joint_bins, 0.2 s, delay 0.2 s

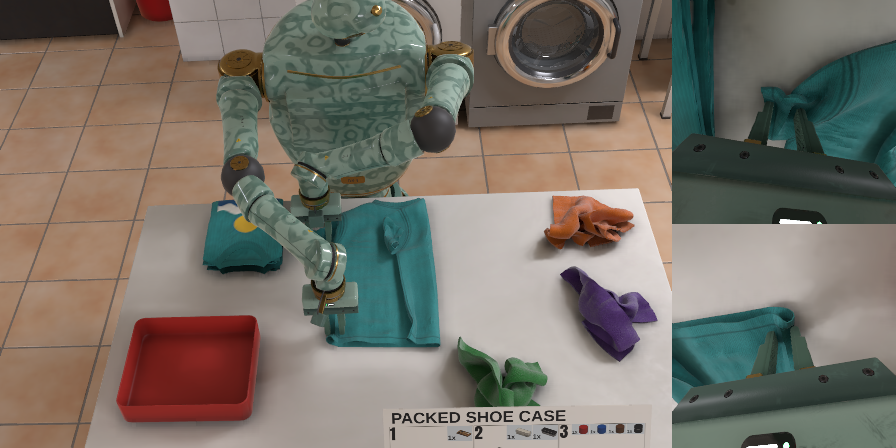R joints 97 0 -90 45 -126 102 12, 641 -29 14, 0 1 -100, 3 -100 -1, 19. L joints 118 -5 -114 104 120 -73 126, 374 -72 15, -1 -1 -100, -3 100 -1, 29. Torso joints 211. Base. Camera 1772 121 1455, -70 -8 -71, -3 100 -8

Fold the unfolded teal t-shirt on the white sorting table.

128 128 128 128 128 128 128 34 128 129 128 128 128 128 127 55 128 128 128 128
